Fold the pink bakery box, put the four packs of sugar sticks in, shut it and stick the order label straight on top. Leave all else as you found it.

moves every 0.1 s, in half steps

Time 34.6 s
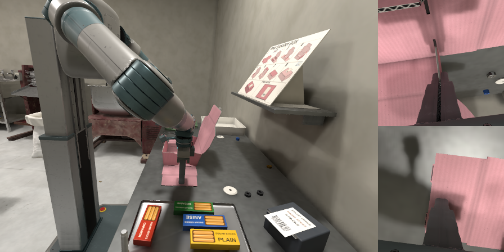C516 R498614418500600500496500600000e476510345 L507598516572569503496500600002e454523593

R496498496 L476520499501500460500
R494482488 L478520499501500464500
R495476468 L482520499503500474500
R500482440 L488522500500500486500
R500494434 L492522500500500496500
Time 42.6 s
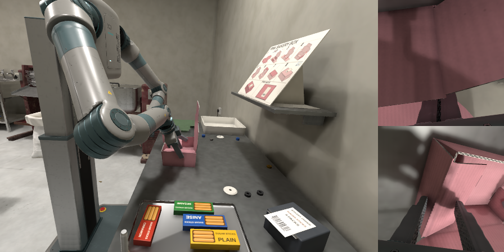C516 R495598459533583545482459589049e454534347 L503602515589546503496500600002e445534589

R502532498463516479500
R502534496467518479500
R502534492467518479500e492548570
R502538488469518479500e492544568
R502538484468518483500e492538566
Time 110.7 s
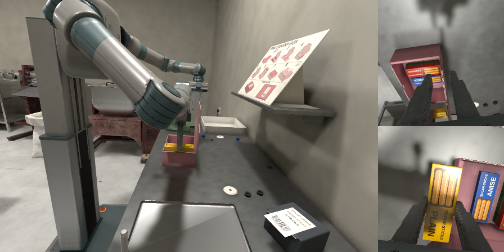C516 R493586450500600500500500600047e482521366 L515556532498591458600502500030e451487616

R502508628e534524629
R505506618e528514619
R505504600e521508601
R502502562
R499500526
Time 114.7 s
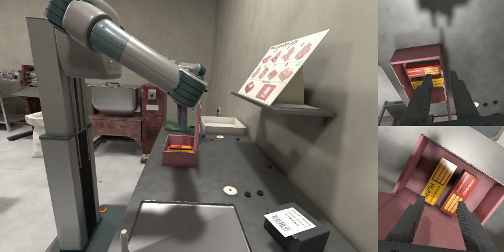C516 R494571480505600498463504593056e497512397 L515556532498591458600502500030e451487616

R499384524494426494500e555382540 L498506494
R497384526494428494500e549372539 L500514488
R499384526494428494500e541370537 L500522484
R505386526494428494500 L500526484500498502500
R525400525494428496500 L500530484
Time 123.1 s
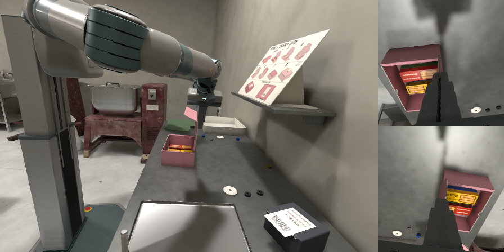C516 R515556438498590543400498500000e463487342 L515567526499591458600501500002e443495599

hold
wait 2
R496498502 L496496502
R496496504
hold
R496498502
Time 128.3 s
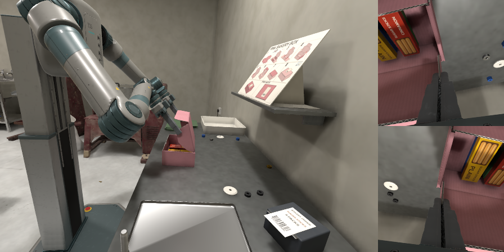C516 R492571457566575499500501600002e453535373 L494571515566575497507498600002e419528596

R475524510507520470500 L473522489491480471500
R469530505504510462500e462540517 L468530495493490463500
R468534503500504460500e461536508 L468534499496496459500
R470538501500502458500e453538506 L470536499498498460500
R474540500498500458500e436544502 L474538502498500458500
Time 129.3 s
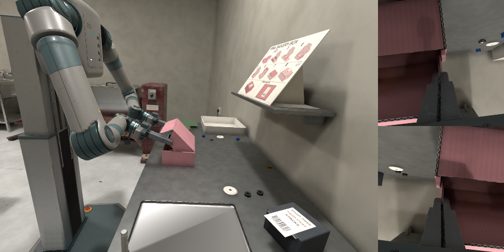C516 R483585458594533495506497600002e430553378 L485584515594533499501502600002e389546592

hold
hold
hold
L498498498500500500540
L498498498500500500540
L498498498500500500540
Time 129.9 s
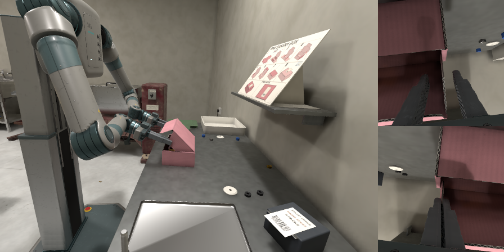C516 R483585458594533495506497600002e429553378 L485584514595532499500502600042e389546592

L498498500500502500518
hold
L500498500500500500500
L478500502
L442502503e471498511
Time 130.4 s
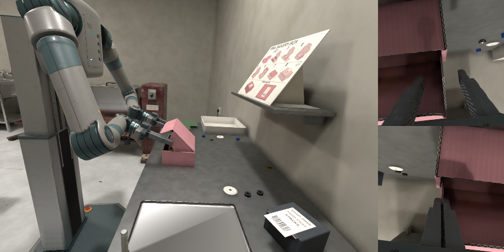C516 R483585458594533495506497600002e429553378 L483585515594533498501502600060e389546592

L427504533
L444498581
L476492610505506507500e471416596
L500480606514516517500e502390607
L515468574523526530500
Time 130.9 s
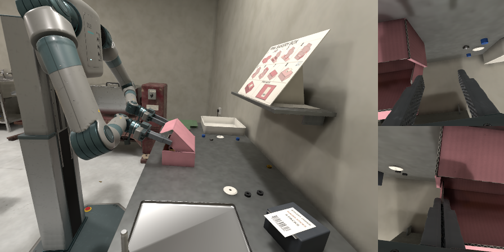C516 R483585458594533495506498600002e429553378 L475583533592539495507497600060e381532608

L519460532530534541500
L518456500534538545500
L515456487536540547500
L513456487536540547500
L511456489538540550500
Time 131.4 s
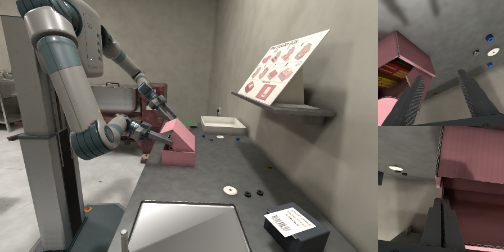C516 R483585458594533495506498600002e429553378 L479575534572568486536481591060e398510620

L511456491538540550500
L511454491537542552500e624412483
L511452489537544552500e627414470
L510450481538546550500e629424454
L503456464536550544500e628436436
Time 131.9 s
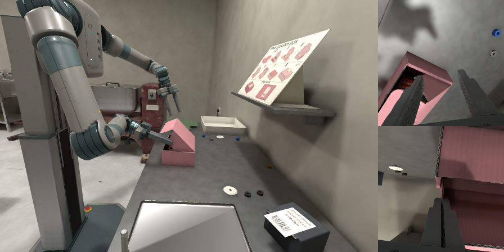C516 R483585458594532495506498600002e429553378 L482564532537593491572478566060e425492616

L498468436533556537500
L491480407527564529500
L485492380520568522500
L484504366514568517500
L491524363508560521500
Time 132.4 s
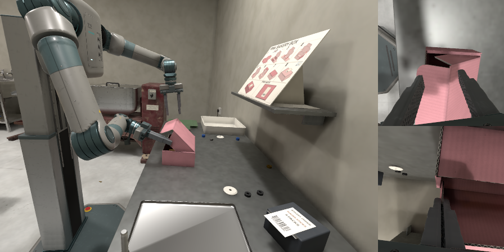C516 R483585458594533495506498600002e429553378 L480561508511599499598489514060e452486594

L500540371506546523500
L509550400502528522500
L512546433500512518500
L507530467
L501512488500500504500
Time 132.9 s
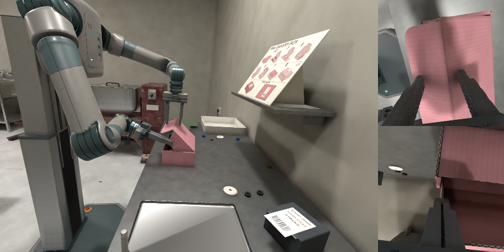C516 R483585458594533496505498600002e429553378 L482571490497600501600503497060e463491572

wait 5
L500498500
hold
hold
hold
R498500500502502500528
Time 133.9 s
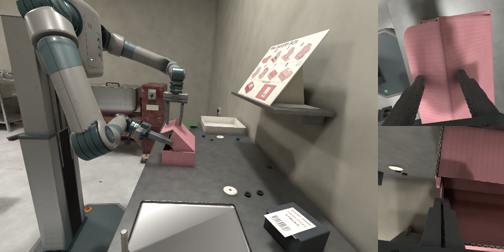C516 R483585458594533495506498600002e429553378 L482571490497600500600503497060e463492571

R498498500e492504499
Re486506499
R498496500500500500500
R486498499
R454502500e450522497
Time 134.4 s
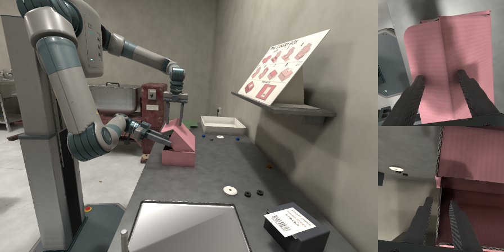C516 R482585458594533495506497600030e427554378 L482570490497600500600503497060e463492571

R428504493492496501500e423528489
R431502469474486504500e439510460
R455496446455478506500e486480436
R483496442441472509500e522464434
R502498456437470510500e541462450
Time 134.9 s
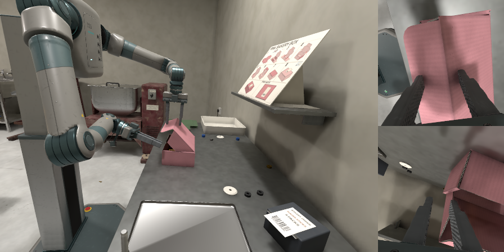C516 R471585450593536499491526596030e418554368 L482570490497600500600503497060e463492571

R514496477435468510500e551466471
R519496492437468510500e555468487
R520496500437470510500e558470497
R520496500437470510500e558470503
R520496500435470510500e560470506
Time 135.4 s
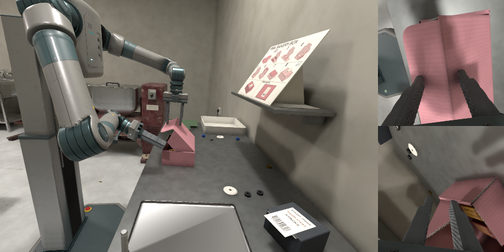C516 R475585448590543501469563571030e430547364 L482570490497600500600503497060e463492571

R520496498435468510500e560468508
R522496498435468510500e561466510
R522496500437470512500e561466514
R520496502439470510500e558468519
R517500510445474509500e554474529
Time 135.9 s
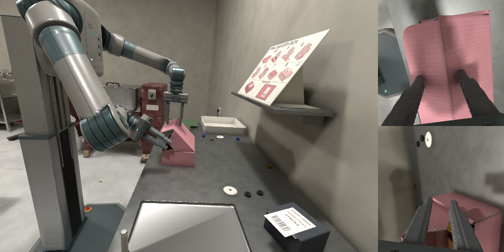C516 R481584447586551499450585517030e444540367 L482571490497600500600503497060e463492571

R511512529461482506500
R508518543480490504500
R501514534
hold
R498500504
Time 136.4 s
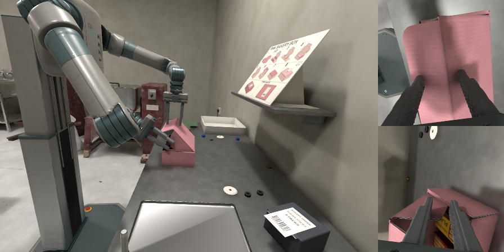C516 R483587453585553497447585502030e449540375 L482570490497600500600503497060e463492571

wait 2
R498498500
hold
R498508500
R496520500498500500500
R496522500 L500502500
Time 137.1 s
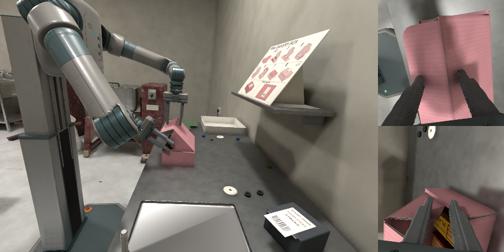C516 R483589453585553497447585502029e448540375 L482570490497600500600503497060e463492571

L504506500500500502500
L506512501498500496500
L506518501499498488500
L506526501498498480500
L506532501500500478500e491518505
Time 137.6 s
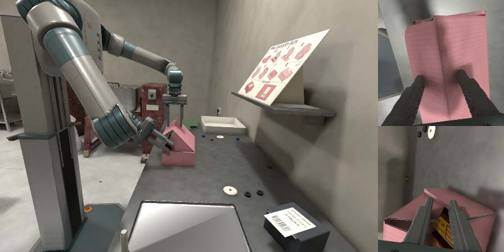C516 R483589453585552497448585502029e447541375 L484573490503600500600497498060e462493572

L508538501500500480500e492520503
L512540499499500484500e494518499
L508542501500500482500e490526501
L500542500498500476500
L492538501499500472500
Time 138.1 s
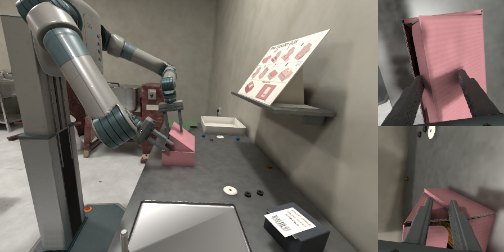C516 R483589453585552497448585502029e448541375 L485583490521598499598479497061e460499573

L488534501499500472500
L486530501
L486524501500500496500
L486518501499500506500
L488514501499500512500
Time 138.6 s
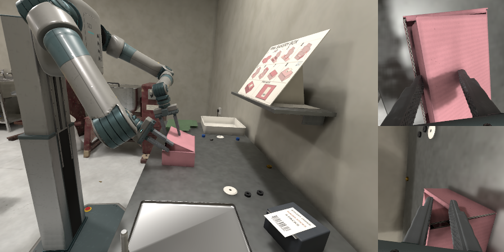C516 R483589453585552497448585502029e448541375 L483588490529596499596471497061e457505573

L490510501499500512500
hold
hold
hold
L486504501501500510508
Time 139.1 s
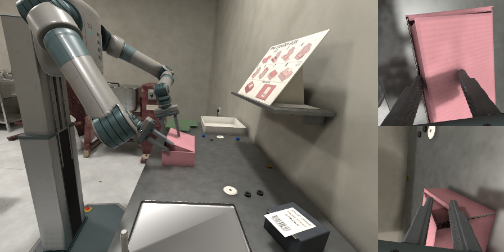C516 R483589453585552497448585502029e448541375 L482589490526597499597474497064e457505573

L476506502502500520500
L474512502502500526500
L476518500499500528500
L482524500500500524500
L486524501500500520500
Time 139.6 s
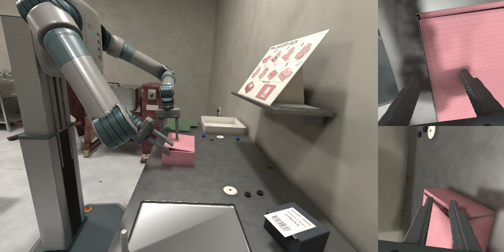C516 R483589453585552497448585502029e448541375 L478593491509600499600491497070e458505572

L492520501
L496512500
L496506500
L496502500500500502500
hold
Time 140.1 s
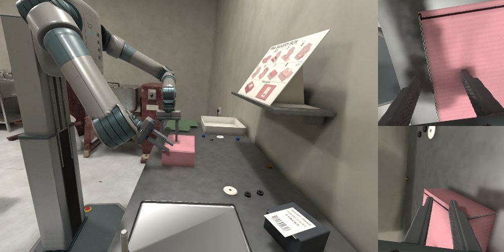C516 R483589453585552497448585502029e448541375 L477595491504600499600496497070e458506571

L498502500
hold
R498500496 L498498500500500500460
R497478484500498500500 L498476500500500500460
R504456462500496500500 L502452502500500500460
R527456426500492500500e514438411 L519436512496500502462
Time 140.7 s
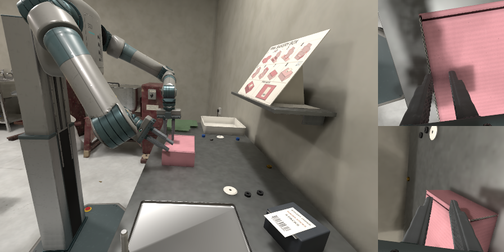C516 R483586451585553498447585501030e448539371 L477592491504600499600496497029e458504572

R554476395500490498500e509412376 L538440526494500503500
R574492374500488498500e497396359 L555460539490500503500
R578498369500488498500e483392360 L568478546488500503500
R580498369500488498500e472390371 L570490551488500503500
R578498369500488496500e463394384 L568492548488500503500
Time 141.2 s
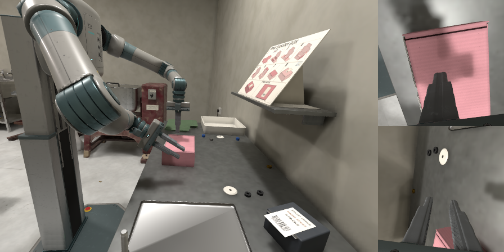C516 R499583424586551506449586497030e446517342 L489584499501600492600499497000e457497581

R576498368500486498500e457400400 L556494541490500503500
R576500368500486498500e454408413 L543496532492500501500
R578498369500486498500e454418427 L524496518494500499500
R578498369500488498500e457430442 L509498509
R576498370500488498500e460444454
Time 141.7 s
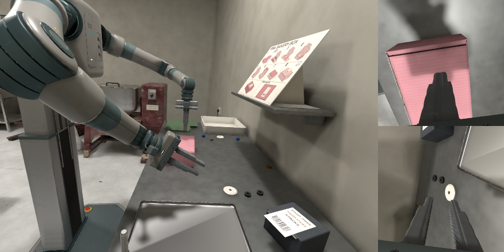C516 R515584397586550514451587492030e436496322 L499583505500599486600500497000e455495585

R576498370500486498500e465456465
R576498370500486498500e472468475
R576498374500488498500e479484484
R564498393500490498500e487496493
R550500412500492498500e486510497
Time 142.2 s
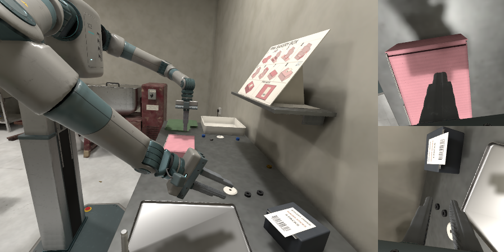C516 R535584365585548523454588488030e429489316 L499583505500599486600500497000e455495585

R541498427500492498500
R542500434
R550506438498494500500e528516519
R559514447e557506531
R567516454500494500500e576504543
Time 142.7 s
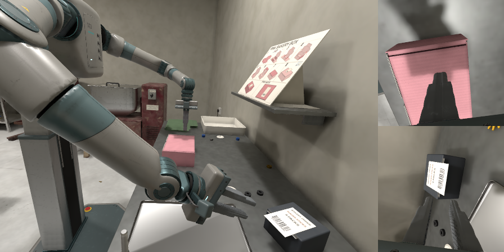C516 R546585349584547528455588485030e431492318 L499583505500599486600500497000e455495585

R568520476e579516554
R563522496e573522557
R541516508e548522543
hold
hold
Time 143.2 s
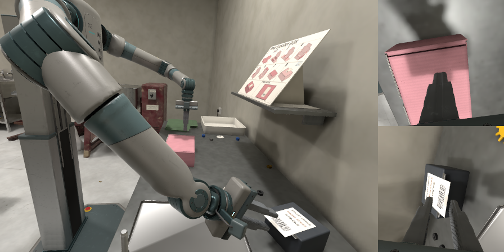C516 R559590346583547530456588484030e444495327 L499583505500599486600500497000e455495585

hold
hold
hold
hold
R498498504
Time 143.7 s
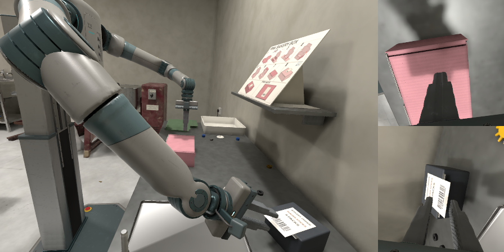C516 R559590346583547529455588485030e444495327 L499583505500599486600500497000e455495585

R497498506 L498500502
hold
hold
hold
R513510509498498498500
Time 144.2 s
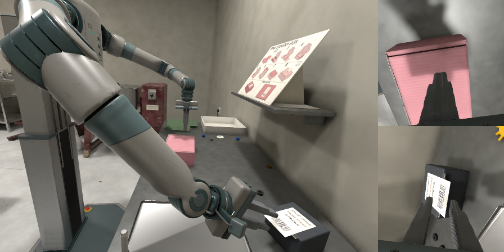C516 R559590346583547529456588485030e444496327 L499583505500599486600500497000e455495585

R529520515
R540524520
R539520516
R525510512500500500500
hold
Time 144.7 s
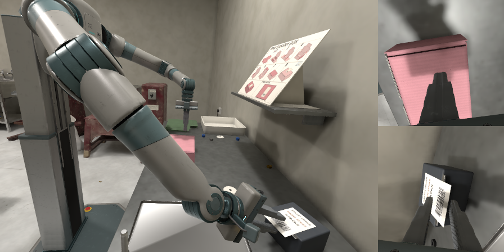C516 R567595350583547530456588484030e452501337 L499583505500599486600500497000e455495585

hold
hold
hold
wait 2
R498496502500500500470 L498498502
R496496502
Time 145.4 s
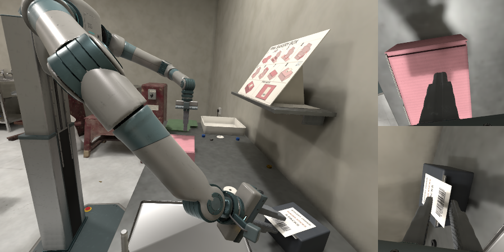C516 R567595350583547530456588484023e452501337 L499583505500599486600500497000e455495585

hold
hold
R494498501
R500476504
R504448504
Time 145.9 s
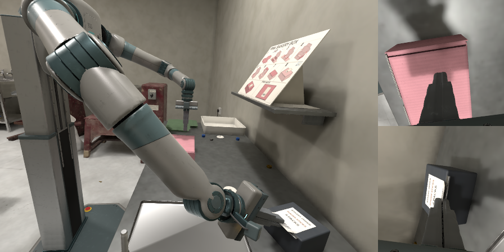C516 R567593350583546530457589484000e452500336 L499583505500599486600500497000e455495585

R507416507
R505398511498500500500
R498386522
R489402531500502500500
R483440535
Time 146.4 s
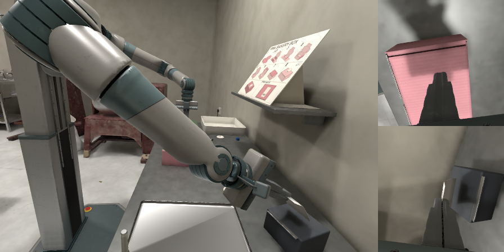C516 R569572352583547529456588484000e446487325 L499583505500599486600500497000e455495585

R479476534500502498500e469518483
R477492534e471528489
R478494538
R476492538
R478490538500502498500
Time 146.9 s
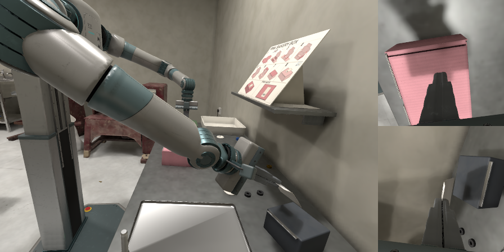C516 R564569360584546529457589484000e440489322 L499583505500599486600500497000e455495585

R474494540500504500500
R460496561500506500500
R446500583500506500500
R434504600500508498500
R430504608500510498500
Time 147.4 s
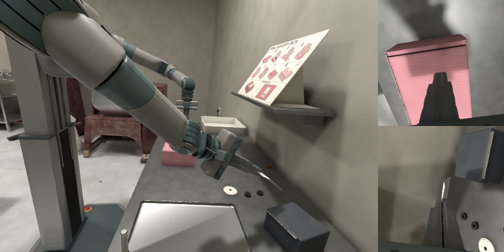C516 R557569372585545526457589486000e444481323 L499583505500599486600500497000e455495585

R428504610500510500500
R428504610500510500500 L498498502
R427504612500508498500
R427506612500508498500e544534546
R427504614500508498500
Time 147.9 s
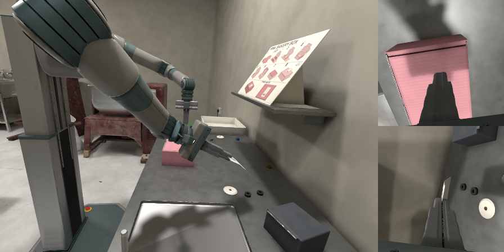C516 R541570397588544519457590490000e451485329 L499583505500599486600500497000e455495585

R427502614500510498500
R427504614500510498500e550556571
R427502614500510498500e551560581
R429504612500508498500e548564591
R427504612500508498500e543570598
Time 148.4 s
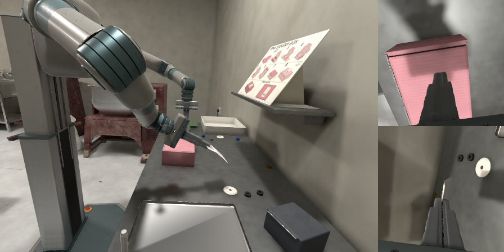C516 R523572425589543512457590493000e462498345 L499583505500599486600500497000e455495585

R427504612500510498500e538576606
R427502612500510498500e531580615
R427504612500510498500e523580621
R429502612500510498500e514578628
R427504612500510498500e506576633
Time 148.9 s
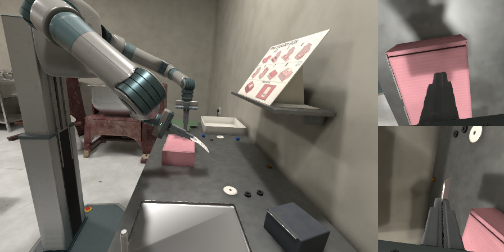C516 R507573451590542505458591497000e468516371 L499583505500599486600500497000e455495585

R427504612500508498500e498572634
R428504610500508496500e487568637
R428504608500508496500e479562635
R435502596500508498500e460566611
R446502579500506500500e439576577
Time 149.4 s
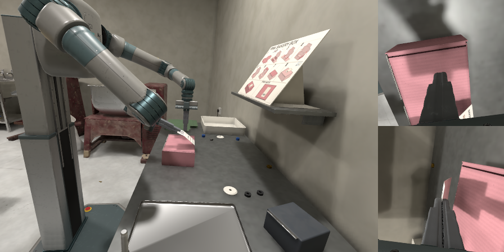C516 R491574476591541499459591499000e465532402 L499583506500599486600500497000e455495585

R468502547500504500500e444560537
R484500521
hold
hold
hold
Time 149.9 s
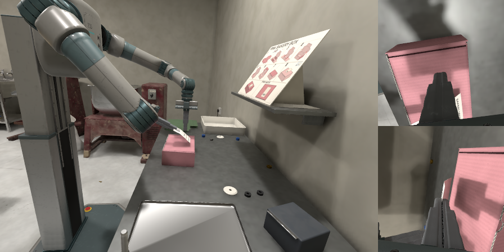C516 R487575482591541497459591500000e458539407 L499583506500599486600500497000e455495585

hold
hold
R498498496
R499498494
hold
hold
